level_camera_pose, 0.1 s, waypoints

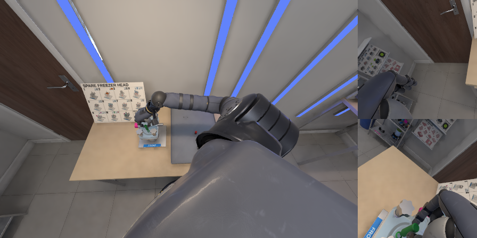R -189 584 342, 0 100 0, -100 0 -5, 3, tips 16 33 124, 16 58 125, 7 45 63, -10 43 56, -22 42 51. L -571 264 -161, 0 100 0, 74 0 -67, 96, tips 15 12 123, 21 -106 124, 4 -106 125, -13 -107 122, -28 -104 102. Base. Head -48 56. Camera 800, 0 83 55, 100 0 0
R453646336500600500400500495003t500500500i500500500m500500500r500500500l500500500 L357566210500600500574500433096t500500500i500500500m500500500r500500500l500500500 B500500500 E500500

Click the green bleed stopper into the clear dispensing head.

R453648336500600500400500495000t501511497i502489496r501499500 E503501
